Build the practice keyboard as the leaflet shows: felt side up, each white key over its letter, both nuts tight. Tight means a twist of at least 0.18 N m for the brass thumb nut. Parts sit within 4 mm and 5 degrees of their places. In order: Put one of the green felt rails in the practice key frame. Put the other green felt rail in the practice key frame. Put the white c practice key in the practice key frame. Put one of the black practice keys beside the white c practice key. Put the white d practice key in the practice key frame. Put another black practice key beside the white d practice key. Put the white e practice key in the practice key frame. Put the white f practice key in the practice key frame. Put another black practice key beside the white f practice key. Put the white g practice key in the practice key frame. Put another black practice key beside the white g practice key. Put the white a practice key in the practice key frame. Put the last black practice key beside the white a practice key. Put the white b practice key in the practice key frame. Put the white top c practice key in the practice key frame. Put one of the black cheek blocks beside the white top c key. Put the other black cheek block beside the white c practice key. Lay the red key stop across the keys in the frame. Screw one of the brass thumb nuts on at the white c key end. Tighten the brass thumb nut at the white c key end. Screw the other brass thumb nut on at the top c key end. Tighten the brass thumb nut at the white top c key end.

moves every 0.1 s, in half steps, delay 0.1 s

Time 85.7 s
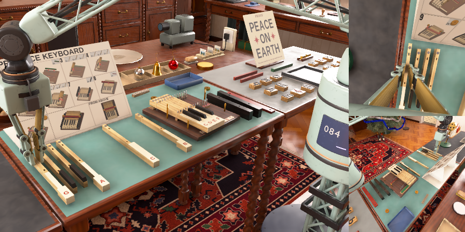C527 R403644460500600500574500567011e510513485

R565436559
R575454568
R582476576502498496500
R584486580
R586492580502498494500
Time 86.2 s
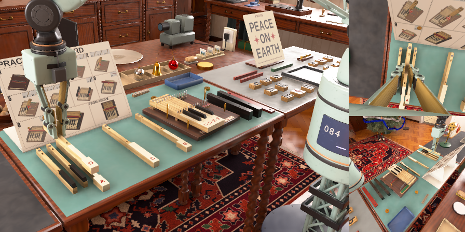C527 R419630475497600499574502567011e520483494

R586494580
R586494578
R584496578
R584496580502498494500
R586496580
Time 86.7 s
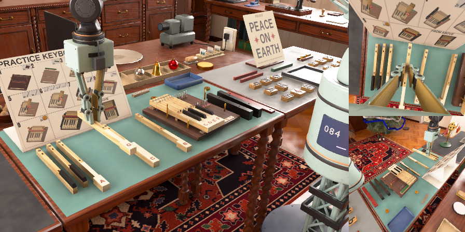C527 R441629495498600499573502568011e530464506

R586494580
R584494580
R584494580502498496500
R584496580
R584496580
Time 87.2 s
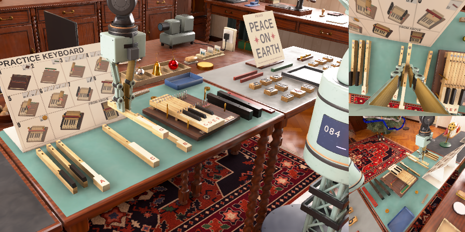C527 R464627516498600499572502569011e540451518

R584496580
R584494580502498496500
R584496580
R584496578
R584496578
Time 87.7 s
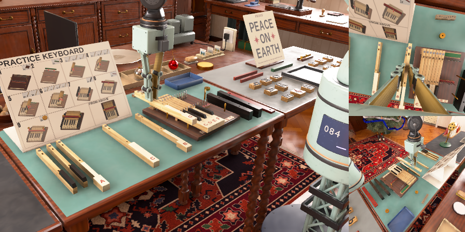C527 R486626536498600499571502570011e550441531

R584496580504498496500
R584500580
R576508572
R567514561
R546522545
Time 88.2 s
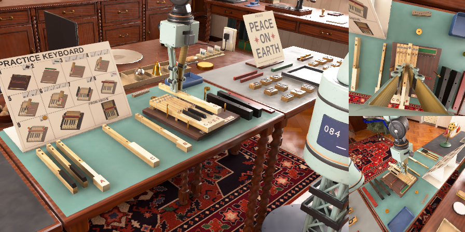C527 R507626556498600499571502571011e559435545

R526524526
R509520511
R502512504
hold
R498502500
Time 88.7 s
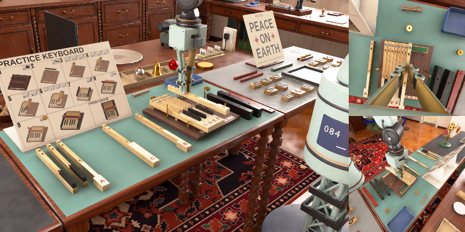C527 R514630562500600500571500571011e558437550

hold
hold
hold
R500504500
R500510500
R500516500
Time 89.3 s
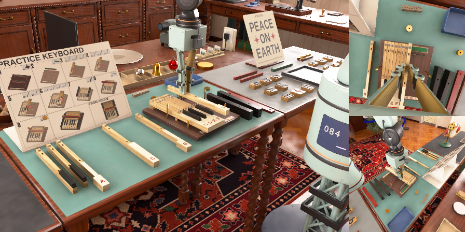C527 R514631562500600500571500571011e558437550

R500518500
R500522500
R500526500
R500522500
R500516500
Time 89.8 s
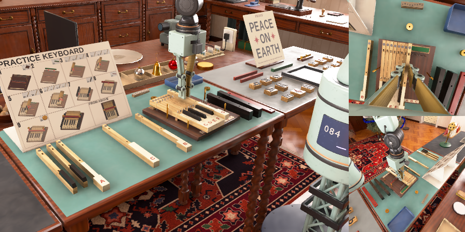C527 R514636562500600500571500571011e554441551

hold
hold
hold
R500500500500500500510
R500500500500500500507
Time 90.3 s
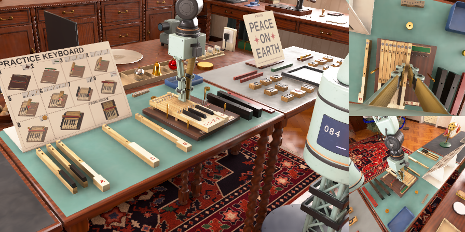C527 R514638562500600500571500571011e552442551

hold
hold
R500496500
R494478494
R485456485
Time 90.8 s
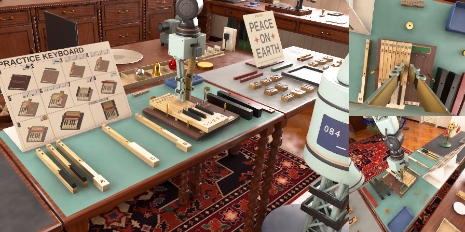C527 R514638562500600500571500571019e552442551

R463448463
R439458442
R422478426500502498500
R416494420
R416506418498502500500
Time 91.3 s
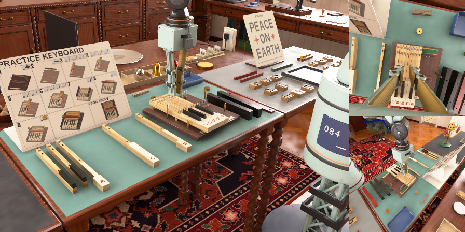C527 R503628551500600501571499570019e555438541

R416510418
R416512418
R414512418498502502500
R414514418
R416514418496502504500
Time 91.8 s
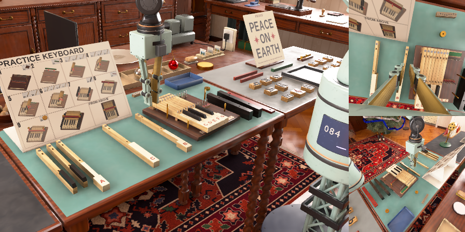C527 R481630531502600501572498569019e544446527

R415514416
R416514418
R414512418498502504500
R416514418
R416512418
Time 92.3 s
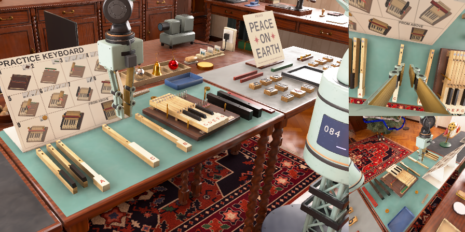C527 R459633510502600501573498568019e534458513

R416514418
R416514420496502504500
R414514418
R416514418498502504500
R418516420498502504500
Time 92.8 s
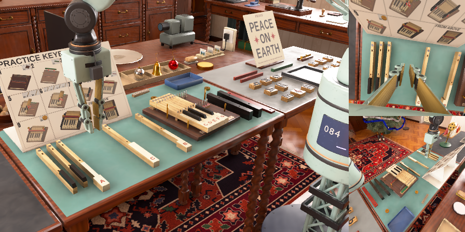C527 R437635489502600501574498567019e524474501

R422520426
R431522437
R450522452
R468522468
R483516487
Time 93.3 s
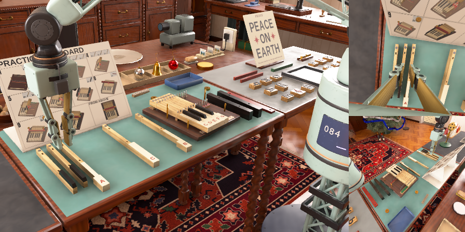C527 R420640472503600501575497566019e516493491

R494510496
R500504502498502504500
R500502500
hold
hold
